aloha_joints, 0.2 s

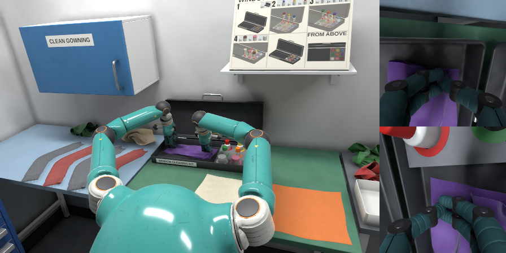R joints 135 31 -82 67 77 -80 -111, 682 52 22, 47 1 -88, -88 1 -47, 0, tips 0 -4 144, 12 3 146, -12 2 146. L joints 125 67 -75 78 -90 85 39, 681 243 25, 26 -1 -96, 96 -1 26, 0, tips 0 5 142, 12 -7 144, -12 -7 145. Torso joints 263. Base. Camera -465 -302 698, 85 33 -42, 33 -94 -8
[2.189, 1.174, -1.306, 1.358, -1.575, 1.489, 0.680, 0.00, 0.000, 0.005, 0.142, 0.012, -0.007, 0.144, -0.012, -0.007, 0.145, 2.362, 0.536, -1.428, 1.176, 1.341, -1.395, -1.945, 0.00, 0.000, -0.004, 0.144, 0.012, 0.003, 0.146, -0.012, 0.002, 0.146, 0.263, 0.000, 0.000, 0.000]

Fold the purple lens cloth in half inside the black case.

[2.189, 1.174, -1.306, 1.358, -1.575, 1.488, 0.680, 0.10, 0.000, 0.017, 0.145, 0.012, -0.016, 0.147, -0.012, -0.016, 0.147, 2.361, 0.535, -1.428, 1.175, 1.341, -1.395, -1.945, 0.00, 0.000, 0.003, 0.141, 0.012, -0.002, 0.143, -0.012, -0.004, 0.144, 0.263, 0.000, 0.000, 0.000]
